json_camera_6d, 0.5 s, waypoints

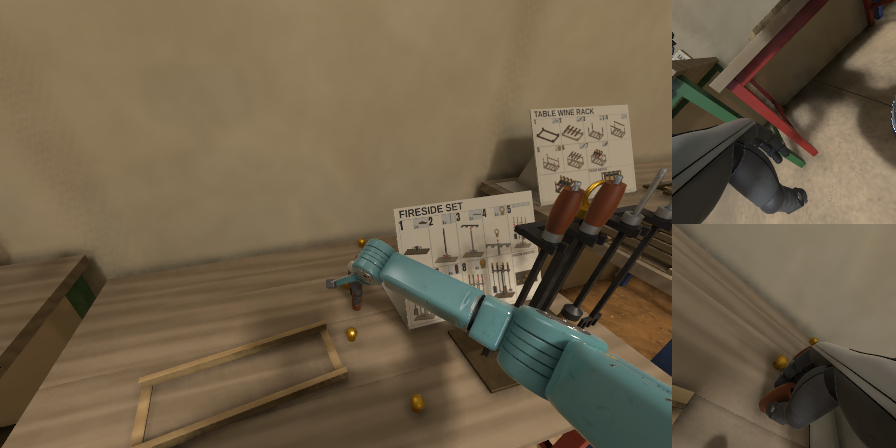R 51 187 718, 0 86 51, -7 -51 86, 21, tips 15 28 124, 21 63 125, 4 65 125. L -389 748 143, 0 86 51, 27 49 -83, 49, tips 15 -15 124, 21 -79 126, 4 -79 125. Base. Head -15 31. Camera 1198, 0 -86 -51
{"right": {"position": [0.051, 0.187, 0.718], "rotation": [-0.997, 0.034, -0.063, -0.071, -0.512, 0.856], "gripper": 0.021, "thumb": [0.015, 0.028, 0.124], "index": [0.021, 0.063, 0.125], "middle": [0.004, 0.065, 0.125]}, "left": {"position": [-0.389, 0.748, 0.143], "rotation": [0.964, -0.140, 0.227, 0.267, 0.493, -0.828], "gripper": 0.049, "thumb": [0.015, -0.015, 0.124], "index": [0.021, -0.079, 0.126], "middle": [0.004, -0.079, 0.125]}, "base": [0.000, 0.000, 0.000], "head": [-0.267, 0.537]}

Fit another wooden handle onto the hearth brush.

{"right": {"position": [0.071, 0.066, 0.625], "rotation": [-0.998, 0.029, -0.055, -0.062, -0.514, 0.855], "gripper": 0.006, "thumb": [0.016, 0.042, 0.120], "index": [0.021, 0.055, 0.122], "middle": [0.004, 0.059, 0.123]}, "left": {"position": [-0.389, 0.748, 0.143], "rotation": [0.964, -0.140, 0.227, 0.267, 0.494, -0.828], "gripper": 0.049, "thumb": [0.015, -0.014, 0.124], "index": [0.021, -0.079, 0.126], "middle": [0.004, -0.079, 0.125]}, "base": [0.000, 0.000, 0.000], "head": [-0.266, 0.538]}
